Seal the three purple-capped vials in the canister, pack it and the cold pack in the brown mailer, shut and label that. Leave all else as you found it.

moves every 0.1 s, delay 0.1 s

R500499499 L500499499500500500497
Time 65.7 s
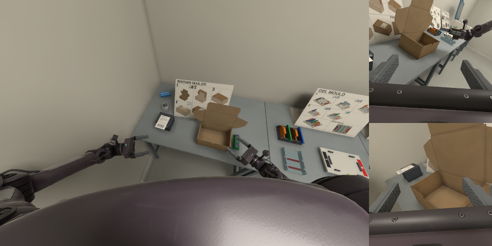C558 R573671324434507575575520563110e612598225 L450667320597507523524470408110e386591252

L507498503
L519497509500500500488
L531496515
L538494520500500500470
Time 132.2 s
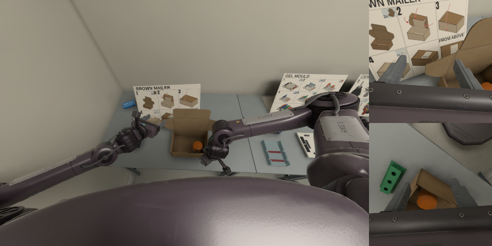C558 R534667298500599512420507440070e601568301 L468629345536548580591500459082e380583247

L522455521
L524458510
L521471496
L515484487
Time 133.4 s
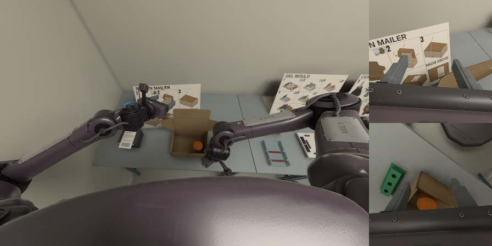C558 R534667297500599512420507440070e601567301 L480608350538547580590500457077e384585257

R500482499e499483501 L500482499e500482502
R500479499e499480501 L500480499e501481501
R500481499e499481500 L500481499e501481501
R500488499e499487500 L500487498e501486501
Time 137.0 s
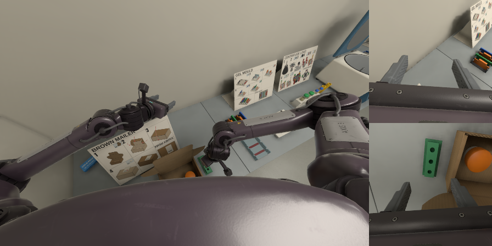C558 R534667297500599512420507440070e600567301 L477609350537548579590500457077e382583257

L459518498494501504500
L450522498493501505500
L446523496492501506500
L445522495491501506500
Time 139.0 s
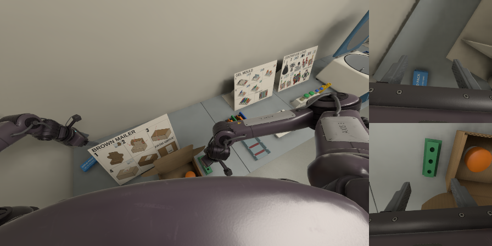C558 R534667297500599512420507440070e601567301 L367665319510598520582503443077e372563239

L468540472491502505500
L470541472492501505500
L473541472492501505500
L476539473493502505500
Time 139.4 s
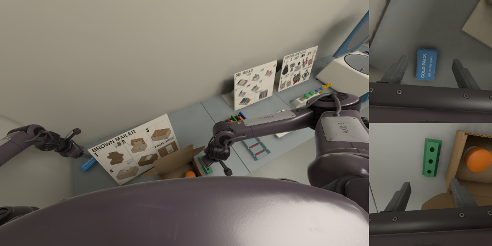C558 R534667297500599512420507440070e601567301 L354684307504600506581501441077e375573245

L482531480495501504500
L488521486496500502500
L495510492
L500502497499501501500
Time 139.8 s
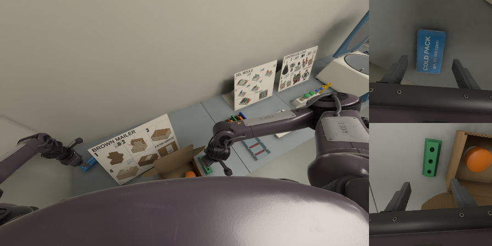C558 R534667297500599512420507440070e602567301 L347694300501600500580499440077e379579250

hold
hold
hold
hold
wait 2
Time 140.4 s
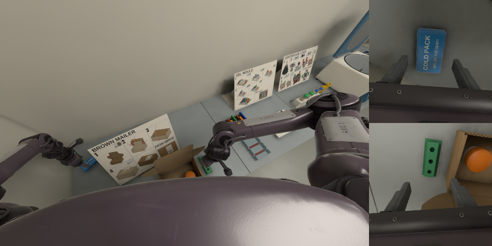C558 R534667297500599512420507440070e601567301 L347694300500600500580500439077e379579250

L502498499
hold
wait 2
L500508500
L499517500
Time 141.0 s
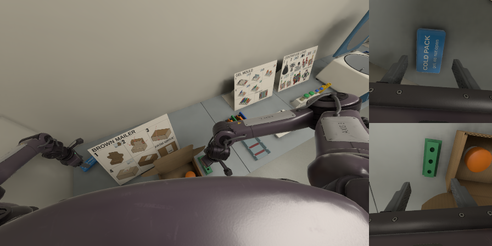C558 R534667297500599512420507440070e601567301 L347696301500600500580500439077e380580251

L500519500
L500517499
L501515499
L502512499e512507515
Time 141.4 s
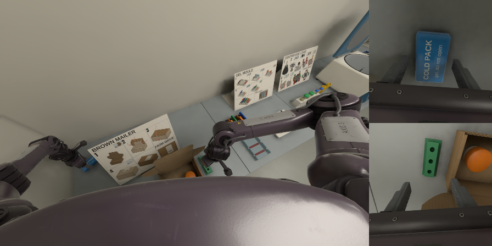C558 R534667297500599512420507440070e601567301 L347704301500600500580499439077e386587258

L502506499e507502510
Le504501504
hold
L501498498500500500473
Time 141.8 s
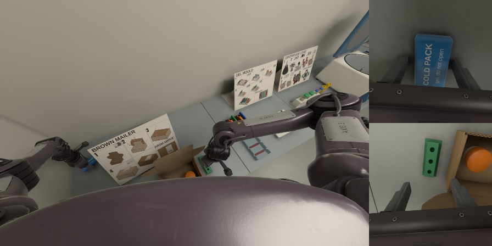C558 R534667297500599512420507440070e601567301 L347706301500600500580500439077e387587260

hold
hold
hold
hold
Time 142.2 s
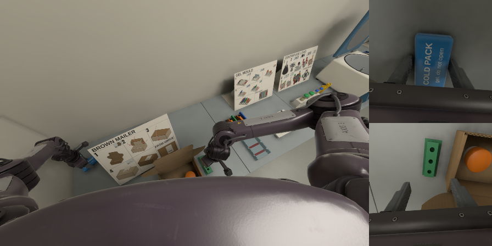C558 R534667297500599512420507440070e601567301 L347706301500600500579500439054e387587260

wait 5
L502499498
hold
hold
L502483498
L504468496
L512465489
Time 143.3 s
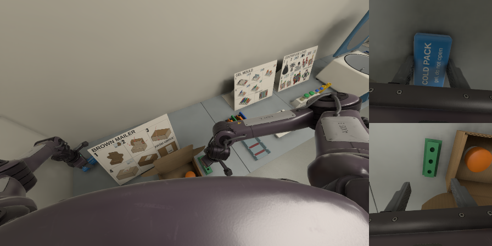C558 R534667297500599512420507440070e601567300 L347702300500600500580500439054e381581253

L523467484
L527472482
L526481484
L520490489
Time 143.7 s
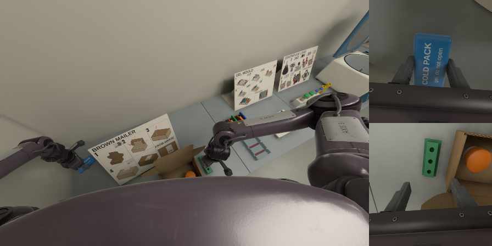C558 R534667297500599512420508440070e602567301 L355690295500600500580500439054e374571242

L509496495
hold
hold
hold
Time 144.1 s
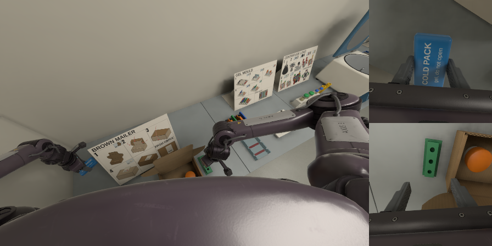C558 R534667297500599512420507440070e601567301 L359688292500600500580500439054e373567239

hold
hold
B494497505
L501498499 B485491513
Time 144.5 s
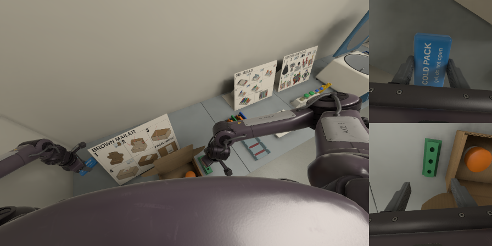C558 R534667297500599512420507440070e602567300 L359688292500600500580500439054e373567238

B475484522
B466478530
B457473537
B452469542
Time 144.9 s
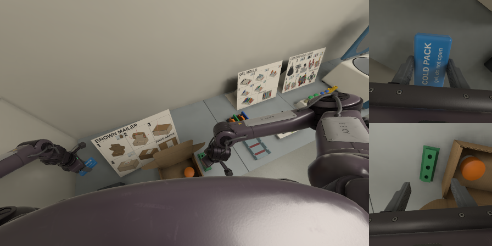C558 R535667296501599512420507440070e604567298 L360688291500600499579499439054e375566232

B449467545
B448466546
L501500502 B448466546
B451468544
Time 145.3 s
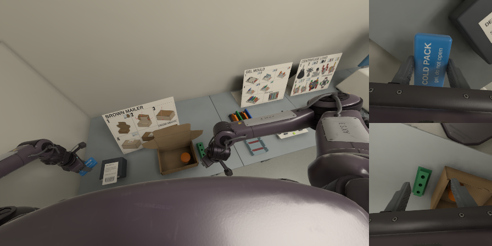C558 R534667297500599512420508440070e603567300 L360688292500600500579500439054e375567234

B456471539
B462476533
B470481526
B480487518
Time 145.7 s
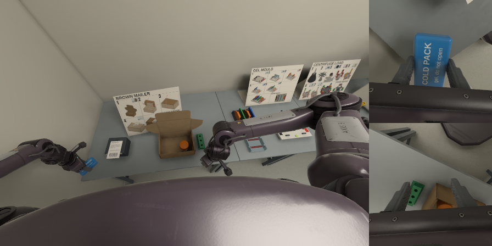C558 R534667298500599512420508440070e601567302 L359687293500600500580500439054e373568239

B490494509
hold
hold
hold
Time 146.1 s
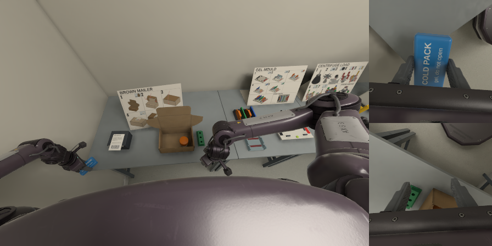C558 R534667298500599512420507440070e601567302 L359688293500600500580500439054e372568240

hold
hold
hold
hold
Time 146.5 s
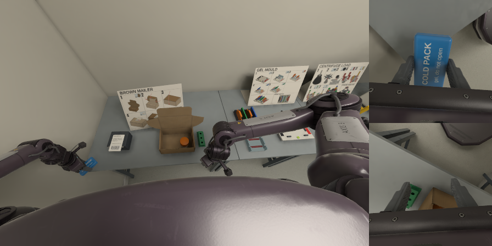C558 R534667297500599512420507440070e602567301 L360688292500600500579500439054e373567239

hold
hold
R501499501500498500497 L502498501500501500500
R502496506502489499497 L511495509500508500500
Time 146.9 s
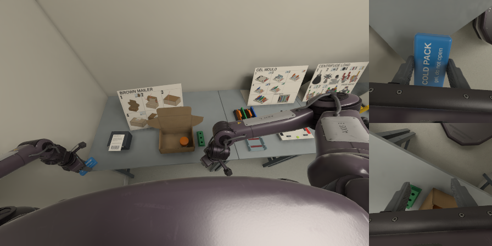C558 R534667297500599512421507440070e602567301 L360688292500600500579500439054e373567239

R503492513504477498500 L522492520501517500500
R504488521506467497500 L533489530501524501500
R504485527508461497495e511480496 L541488534500528501500
R504484529508458497500e513478493 L547487534500529500500
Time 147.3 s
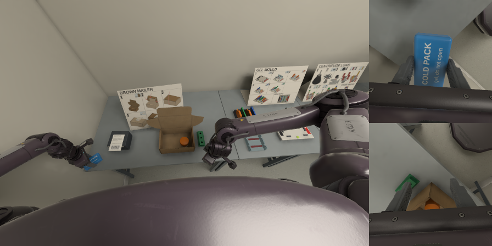C558 R535663305498598519450515415062e605561300 L370685303500600500559500419054e375570245

R505484529508457496497e515478491 L549488531500528500500
R505484529509457496500 L551488527500526500500
R504483530510457496496 L552488523500523500500
R505483531511458496500 L554489520500520500500
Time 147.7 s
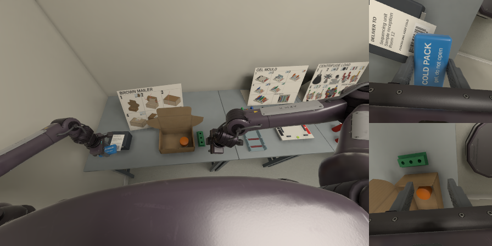C558 R536656318489596527513528405055e612553294 L392680316500600500521500402054e378574254

R505484531511458496497 L556491518500519500500
R505486530511458496500 L557492516500517500500
R504487530512458496497 L557492514500514500500
R504488530514458497500 L558494512500512500500e521503535
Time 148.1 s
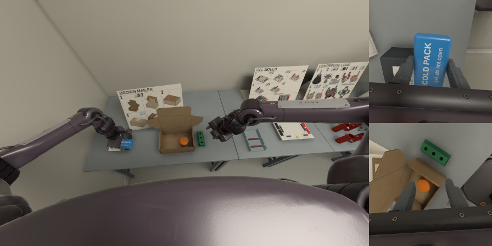C558 R538649332475592531568539438049e618549287 L416676324500600500493500400054e385580265

R503490528514458497496 L558496510500510500500e523496539
R503492526515459497500e502501497 L557496509500507500500e527495539
R501493526515459498497e500506499 L557498508e532501535
R500497523516459499500e496505505 L558501507500497500500e536503533
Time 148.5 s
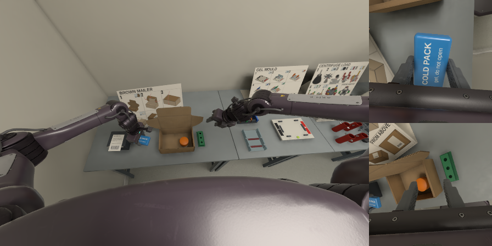C558 R539645345459587529590543500042e619549284 L442675329500600500479500402054e396579281

R499500521517459500497e492501512 L558503505500492500500e539505530
R498504519518460500500e488501516 L556504506501487499500
R496507516518460501496e485504520 L552506505500485499500
R493511512518460502500e481508523 L541505504500487500500
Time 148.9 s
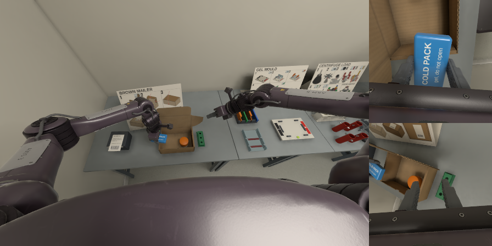C558 R538646355443580520571534562035e615549290 L467676332500600500494500400054e413583292

R491515509519461503497e480516522 L528504502500490500500
R489519506519462505500 L514502500501494499500
R489523503518464505500
R490519501516471505500
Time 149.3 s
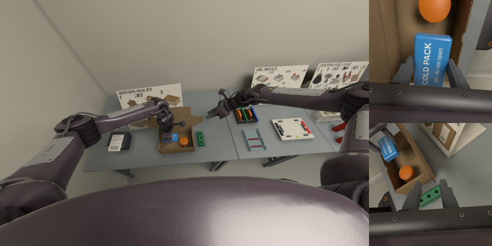C558 R534654359431572504520514597032e604556299 L478678333500600500507500400054e419585293

R492514499511479504500
R497507499506489502500
hold
L500498499
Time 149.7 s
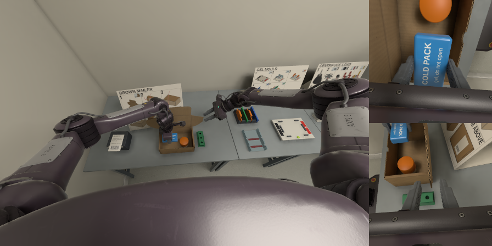C558 R532660360428569495493500600032e600559302 L478678333500600500507500400054e420585293

hold
hold
hold
R498499499 L498500499
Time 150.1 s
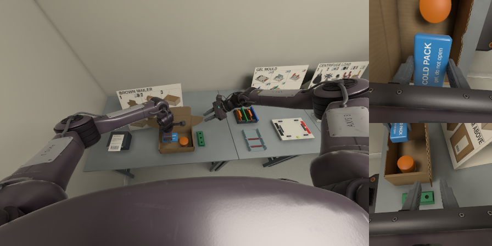C558 R532660360428569495493500600032e600559303 L478678334500600500507500400054e420585294

L497500500
R498499498 L497500499
L498499499
hold
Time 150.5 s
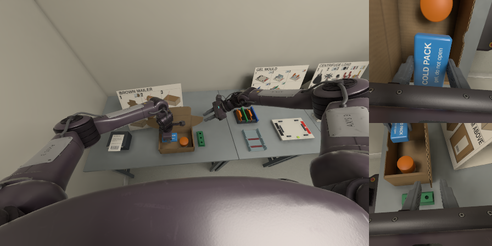C558 R532660360428569495493500600032e600559303 L477678334500600500507500400054e420585293

hold
L499514498500499500500
L499531498
L499540498500499500500
L500542498500499500500
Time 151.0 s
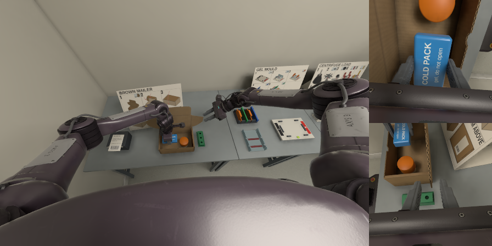C558 R532660360428569495493500600032e600559303 L477688334500600500508500400054e424589292

L500536498
L499526498
L498518499
L499513498501500500512
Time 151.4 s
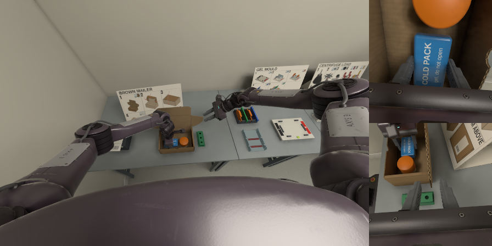C558 R532660360428569495493500600032e599559303 L477703333500600500508500400054e430594291

L499506499
hold
L499500499
R499499499
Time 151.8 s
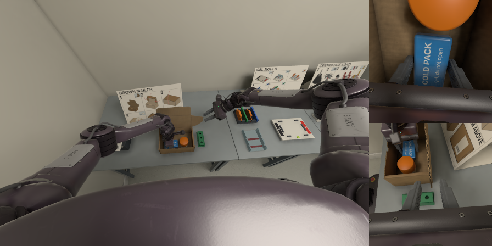C558 R532660360428569495493500600032e599559303 L477705334500600500509500400066e431594291

hold
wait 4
L500499498
hold
hold
